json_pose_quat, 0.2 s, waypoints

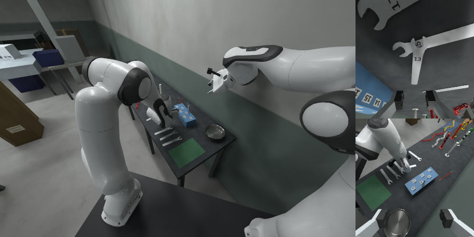R 643 9 365, 3 69 -72, 99 6 11, 80. L 588 304 73, 30 11 -95, -45 89 -4, 34. Camera -84 22 741, 71 20 -68, 27 -96 0
{"right": {"position": [0.643, 0.009, 0.365], "rotation": [0.235, -0.620, -0.691, -0.288], "gripper": 0.080}, "left": {"position": [0.588, 0.304, 0.073], "rotation": [0.160, -0.232, 0.959, 0.020], "gripper": 0.034}}

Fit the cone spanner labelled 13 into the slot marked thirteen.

{"right": {"position": [0.643, 0.010, 0.365]}, "left": {"position": [0.583, 0.307, 0.069], "rotation": [0.168, -0.210, 0.963, 0.034]}}
